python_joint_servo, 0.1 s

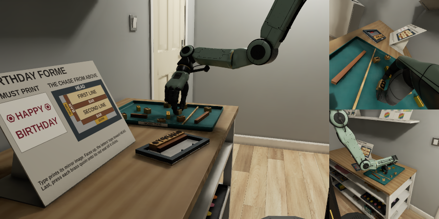R joints 7 17 76 39 -95 -93, 554 76 31, 0 4 -100, 2 100 4, 22, tips 20 27 148, 20 85 150, 8 52 90, -13 49 79. Torso joints 725. Base. Camera -54 1205 349, 50 -83 -24, -86 -51 0
arm.servo_j([0.114, 0.288, 1.320, 0.684, -1.659, -1.620])
arm.gripper.move(0.022)
arm.move_thumb(0.020, 0.027, 0.148)
arm.move_index(0.020, 0.085, 0.150)
arm.move_middle(0.008, 0.052, 0.090)
arm.move_ring(-0.013, 0.049, 0.079)
torso.move(0.725)
base.move(0.000, 0.000, 0.000)

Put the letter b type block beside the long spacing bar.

arm.servo_j([0.113, 0.288, 1.320, 0.683, -1.658, -1.621])
arm.move_thumb(0.019, 0.027, 0.148)
arm.move_index(0.020, 0.084, 0.150)
arm.move_middle(0.008, 0.053, 0.090)
arm.move_ring(-0.013, 0.048, 0.080)
